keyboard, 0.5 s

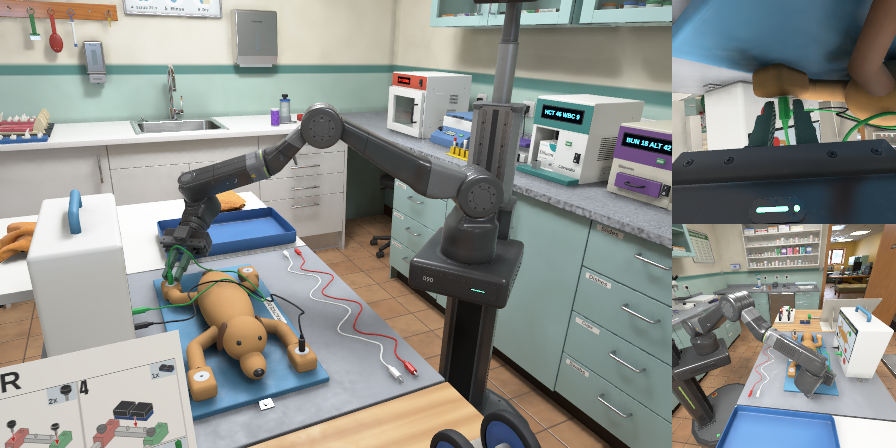R -373 523 1022, -15 51 -85, 99 0 -17, 19. Base. Camera 583, 1 35 94, 100 -2 0

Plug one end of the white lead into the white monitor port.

> d2 r9 w9 x1
